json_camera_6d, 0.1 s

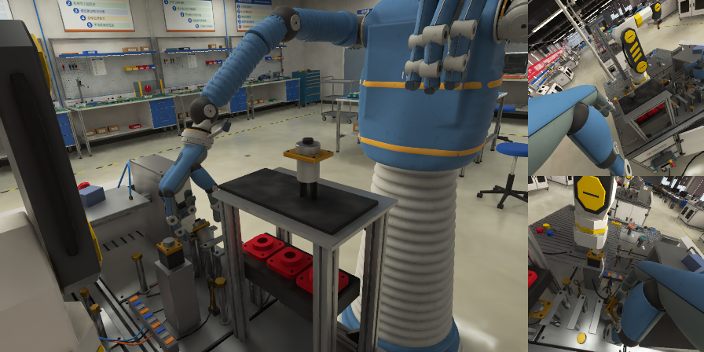R -176 132 901, 35 90 25, -81 43 -40, 48, tips 26 24 198, 26 126 200, 10 70 120, -18 65 107. L 316 -184 574, 6 93 36, 72 -28 63, 154, tips 27 17 196, 37 -167 198, 7 -168 200, -22 -169 194. Camera 1498, -6 -93 -35
{"right": {"position": [-0.176, 0.132, 0.901], "rotation": [0.468, 0.067, -0.881, -0.812, 0.426, -0.399], "gripper": 0.048, "thumb": [0.026, 0.024, 0.198], "index": [0.026, 0.126, 0.200], "middle": [0.010, 0.070, 0.120], "ring": [-0.018, 0.065, 0.107]}, "left": {"position": [0.316, -0.184, 0.574], "rotation": [-0.688, -0.222, 0.691, 0.724, -0.285, 0.629], "gripper": 0.154, "thumb": [0.027, 0.017, 0.196], "index": [0.037, -0.167, 0.198], "middle": [0.007, -0.168, 0.200], "ring": [-0.022, -0.169, 0.194]}}

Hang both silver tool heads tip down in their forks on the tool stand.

{"right": {"position": [-0.177, 0.132, 0.903], "rotation": [0.467, 0.067, -0.882, -0.812, 0.426, -0.398], "gripper": 0.026, "thumb": [0.026, 0.040, 0.198], "index": [0.027, 0.113, 0.200], "middle": [0.010, 0.070, 0.120], "ring": [-0.018, 0.065, 0.107]}, "left": {"position": [0.315, -0.184, 0.574], "rotation": [-0.688, -0.221, 0.691, 0.724, -0.283, 0.629], "gripper": 0.154, "thumb": [0.027, 0.017, 0.196], "index": [0.037, -0.167, 0.198], "middle": [0.007, -0.168, 0.200], "ring": [-0.022, -0.169, 0.194]}}
